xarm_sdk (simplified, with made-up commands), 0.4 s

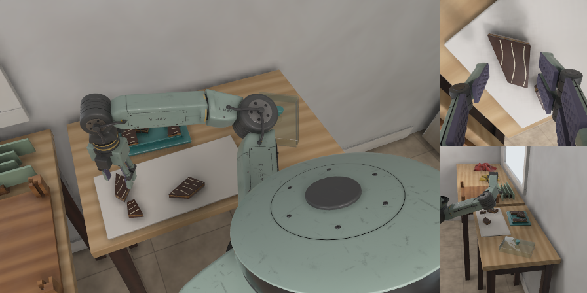R 663 120 69, 0 0 -100, -73 -68 0, 57. Base. Camera 62 224 888, 51 -37 -78, -58 -82 2
arm.set_servo_cartesian([663.3, 119.7, 68.8, -180.0, -0.2, -46.9])
arm.set_gripper_position(401)
base.move(0.0, 0.0, 0.0)

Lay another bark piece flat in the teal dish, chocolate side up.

arm.set_servo_cartesian([663.3, 120.7, 65.2, -180.0, -0.1, -46.8])
base.move(-0.1, 0.0, 0.0)
